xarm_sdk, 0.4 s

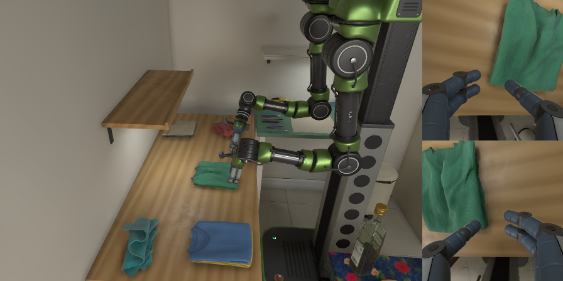R 411 -109 96, 24 17 -96, -7 -98 -19, 33, tips 0 -26 145, 12 24 147, -12 24 147. L 410 119 96, 23 -18 -96, 5 -98 19, 34, tips 0 26 145, 12 -25 147, -12 -25 146. Base. Camera 395 1179 891, 8 -86 -51, -100 -9 -1
right.set_servo_cartesian([411.4, -109.2, 95.7, -168.7, -12.8, -6.4])
right.set_gripper_position(224)
right.move_thumb(0.0, -25.8, 145.4)
right.move_index(11.5, 24.5, 146.7)
right.move_middle(-11.5, 24.5, 146.8)
left.set_servo_cartesian([409.8, 118.6, 95.7, 168.5, -12.7, 5.6])
left.set_gripper_position(230)
left.move_thumb(0.0, 26.1, 145.3)
left.move_index(11.5, -25.1, 146.7)
left.move_middle(-11.5, -25.2, 146.2)
base.move(0.0, 0.0, 0.0)

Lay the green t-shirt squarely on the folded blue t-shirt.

right.set_servo_cartesian([406.0, -89.5, 68.0, -168.0, -9.4, -2.3])
right.set_gripper_position(198)
right.move_thumb(0.0, -23.7, 146.0)
right.move_index(11.5, 23.3, 146.8)
right.move_middle(-11.5, 23.4, 146.4)
left.set_servo_cartesian([410.9, 109.1, 68.0, 168.2, -9.6, 1.3])
left.set_gripper_position(214)
left.move_thumb(0.0, 25.2, 144.9)
left.move_index(11.5, -23.9, 146.3)
left.move_middle(-11.5, -24.2, 146.6)
base.move(0.1, -0.1, 0.0)
